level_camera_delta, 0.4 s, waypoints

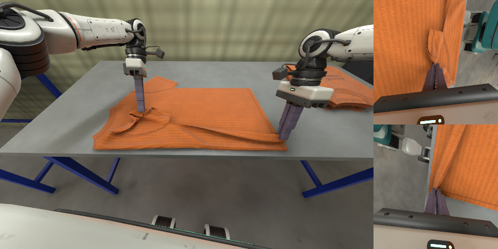R 324 340 250, 0 93 -37, 2 37 93, 4. L -179 327 372, -1 85 -53, 18 -52 -83, 3. Base. Head 9 49. Camera 1182, 0 75 66, 100 0 0

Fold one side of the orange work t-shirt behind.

R501505501500500500501 L500517502498499500501 B500500500
